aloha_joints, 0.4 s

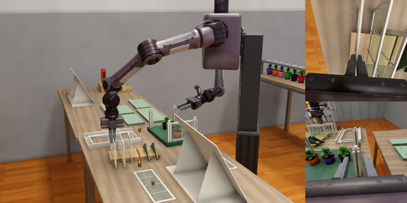R joints 5 68 -98 90 64 24 57, 294 -276 128, 78 56 -26, 59 -81 0, 34. L joints 78 31 -121 60 -52 8 60, 547 281 98, 0 0 -100, -90 -43 0, 4. Torso joints 920. Base. Camera -29 1832 732, 22 -94 -26, -97 -23 -1
[1.353, 0.541, -2.109, 1.044, -0.907, 0.139, 1.052, 0.03, 0.084, 1.184, -1.706, 1.566, 1.112, 0.414, 0.997, 0.31, 0.920, 0.000, 0.000, 0.000]

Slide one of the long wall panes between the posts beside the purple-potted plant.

[1.371, 0.555, -2.104, 1.071, -0.923, 0.132, 1.056, 0.00, 0.084, 1.184, -1.706, 1.565, 1.113, 0.414, 0.997, 0.31, 0.920, 0.000, 0.000, 0.000]
